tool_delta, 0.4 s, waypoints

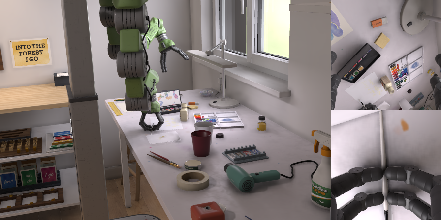R -97 651 1943, 0 100 0, -100 0 5, 1, tips 18 -10 130, 18 7 130, -18 8 130, -18 -10 130. L 36 411 2393, 40 87 -31, 84 -48 -25, 126, tips 18 74 147, 18 -74 147, -18 -74 147, -18 74 147. Base. Camera 649, -1 27 96, 100 5 0

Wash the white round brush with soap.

R501500502500500500499t500510494i500484489m500484490r500517489 L500500500 B500500500
